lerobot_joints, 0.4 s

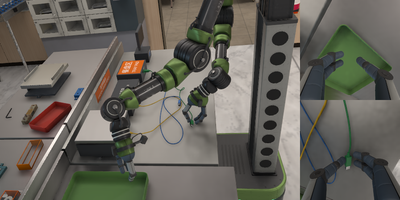R joints -84 15 56 -59 -64 -84, 251 247 21, 24 5 -97, -95 -21 -25, 17, tips 0 -18 146, 12 16 147, -12 16 147. L joints 41 26 60 -40 -78 -89, 462 646 113, 8 5 -100, -57 82 0, 29, tips 0 24 146, 12 -23 147, -12 -23 147. Torso joints 730. Base. Camera 186 1294 866, 19 -81 -56, -98 -14 -14
{"right_j1.pos": -83.8, "right_j2.pos": 14.7, "right_j3.pos": 56.0, "right_j4.pos": -59.1, "right_j5.pos": -63.9, "right_j6.pos": -84.1, "right_grip.pos": 13, "right_thumb_x.pos": 0.0, "right_thumb_y.pos": -18.1, "right_thumb_z.pos": 145.5, "right_index_x.pos": 11.5, "right_index_y.pos": 15.7, "right_index_z.pos": 146.7, "right_middle_x.pos": -11.5, "right_middle_y.pos": 15.7, "right_middle_z.pos": 146.7, "left_j1.pos": 41.1, "left_j2.pos": 25.9, "left_j3.pos": 59.7, "left_j4.pos": -40.2, "left_j5.pos": -78.3, "left_j6.pos": -88.6, "left_grip.pos": 23, "left_thumb_x.pos": 0.0, "left_thumb_y.pos": 23.8, "left_thumb_z.pos": 145.6, "left_index_x.pos": 11.5, "left_index_y.pos": -22.9, "left_index_z.pos": 146.9, "left_middle_x.pos": -11.5, "left_middle_y.pos": -22.6, "left_middle_z.pos": 146.7, "t1.pos": 729.8, "forward.pos": 0.0, "left.pos": 0.0, "turn_left.pos": 0.0}

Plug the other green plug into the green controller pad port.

{"right_j1.pos": -83.5, "right_j2.pos": 14.9, "right_j3.pos": 55.5, "right_j4.pos": -59.1, "right_j5.pos": -63.5, "right_j6.pos": -84.1, "right_grip.pos": 11, "right_thumb_x.pos": 0.0, "right_thumb_y.pos": -16.2, "right_thumb_z.pos": 145.6, "right_index_x.pos": 11.5, "right_index_y.pos": 14.7, "right_index_z.pos": 146.6, "right_middle_x.pos": -11.5, "right_middle_y.pos": 14.7, "right_middle_z.pos": 146.6, "left_j1.pos": 41.2, "left_j2.pos": 25.9, "left_j3.pos": 59.7, "left_j4.pos": -40.2, "left_j5.pos": -78.3, "left_j6.pos": -88.6, "left_grip.pos": 23, "left_thumb_x.pos": 0.0, "left_thumb_y.pos": 23.8, "left_thumb_z.pos": 145.6, "left_index_x.pos": 11.5, "left_index_y.pos": -23.0, "left_index_z.pos": 146.9, "left_middle_x.pos": -11.5, "left_middle_y.pos": -22.7, "left_middle_z.pos": 146.7, "t1.pos": 729.7, "forward.pos": 0.0, "left.pos": 0.0, "turn_left.pos": 0.0}
